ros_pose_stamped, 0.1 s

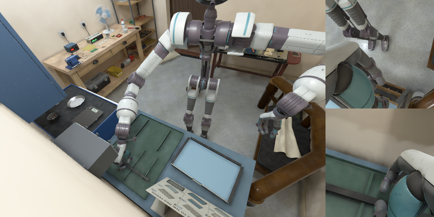R 828 -315 36, 10 26 -96, 97 -25 4, 8, tips 24 38 133, 26 78 136, 9 55 92. L 413 464 209, 39 24 -89, 69 56 46, 25, tips 21 -35 153, 30 -81 155, 6 -81 155. Base. Camera 1038 142 992, -59 -33 -74, -38 92 -10
right_pose: {position: {x: 0.8281, y: -0.3150, z: 0.0356}, orientation: {x: -0.782, y: -0.608, z: -0.120, w: 0.071}}
right_gripper: {position: 0.0077}
right_thumb: {thumb_x: 0.0236, thumb_y: 0.0380, thumb_z: 0.1332}
right_index: {index_x: 0.0262, index_y: 0.0776, index_z: 0.1356}
right_middle: {middle_x: 0.0088, middle_y: 0.0545, middle_z: 0.0924}
left_pose: {position: {x: 0.4131, y: 0.4637, z: 0.2089}, orientation: {x: 0.423, y: 0.874, z: 0.201, w: 0.128}}
left_gripper: {position: 0.0252}
left_thumb: {thumb_x: 0.0214, thumb_y: -0.0354, thumb_z: 0.1533}
left_index: {index_x: 0.0300, index_y: -0.0810, index_z: 0.1549}
left_middle: {middle_x: 0.0057, middle_y: -0.0811, middle_z: 0.1546}
base: {forward: 0.0000, left: 0.0000, turn_left: 0.000}

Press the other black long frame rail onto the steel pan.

right_pose: {position: {x: 0.8282, y: -0.3150, z: 0.0296}, orientation: {x: -0.782, y: -0.608, z: -0.120, w: 0.070}}
right_gripper: {position: 0.0078}
right_thumb: {thumb_x: 0.0237, thumb_y: 0.0380, thumb_z: 0.1332}
right_index: {index_x: 0.0261, index_y: 0.0774, index_z: 0.1356}
right_middle: {middle_x: 0.0088, middle_y: 0.0542, middle_z: 0.0918}
left_pose: {position: {x: 0.4135, y: 0.4637, z: 0.2087}, orientation: {x: 0.423, y: 0.874, z: 0.201, w: 0.128}}
left_gripper: {position: 0.0250}
left_thumb: {thumb_x: 0.0216, thumb_y: -0.0356, thumb_z: 0.1534}
left_middle: {middle_x: 0.0055, middle_y: -0.0811, middle_z: 0.1549}
base: {forward: 0.0001, left: -0.0001, turn_left: 0.000}
